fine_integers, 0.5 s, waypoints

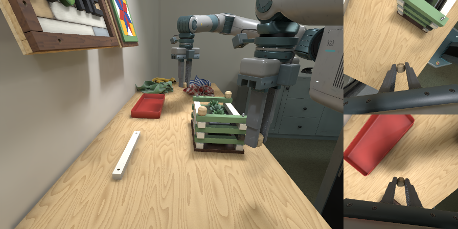R 609 -264 936, 0 0 -100, -82 -57 0, 25. L 469 276 938, -1 -1 -100, -78 -62 1, 27. Base. Camera 644 652 1127, 2 -94 -35, -100 -3 3
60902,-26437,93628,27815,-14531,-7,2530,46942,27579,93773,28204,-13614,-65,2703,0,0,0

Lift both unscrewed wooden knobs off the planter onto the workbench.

61602,-28774,83430,19650,-24474,13,0,47350,30402,83416,20510,-23738,-64,29,35,0,4
